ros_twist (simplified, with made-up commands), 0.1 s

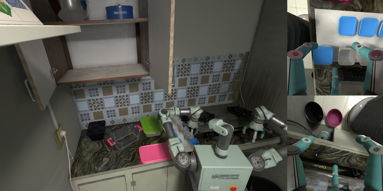R 325 -401 1014, 0 0 -100, 0 100 0, 118, tips 0 -67 147, 58 34 146, -58 34 146. L 414 72 972, -2 17 -99, 67 73 11, 99, tips 0 58 147, 49 -29 147, -50 -29 147. Base. Camera -636 398 1864, 90 6 -43, 4 -100 -4

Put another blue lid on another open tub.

right_twist: {linear: {x: 0.000, y: 0.000, z: 0.000}, angular: {x: 0.00, y: 0.00, z: 0.00}}
right_gripper: {position: 0.118}
right_thumb: {thumb_x: 0.000, thumb_y: 0.000, thumb_z: 0.000}
right_index: {index_x: 0.000, index_y: 0.000, index_z: 0.000}
right_middle: {middle_x: 0.000, middle_y: 0.000, middle_z: 0.000}
left_twist: {linear: {x: 0.086, y: 0.188, z: -0.006}, angular: {x: 0.02, y: -0.48, z: -1.04}}
left_gripper: {position: 0.099}
left_thumb: {thumb_x: 0.000, thumb_y: 0.000, thumb_z: 0.000}
left_index: {index_x: 0.000, index_y: 0.000, index_z: 0.000}
left_middle: {middle_x: 0.000, middle_y: 0.000, middle_z: 0.000}
cmd_vel: {linear: {x: 0.000, y: 0.000}, angular: {z: 0.00}}
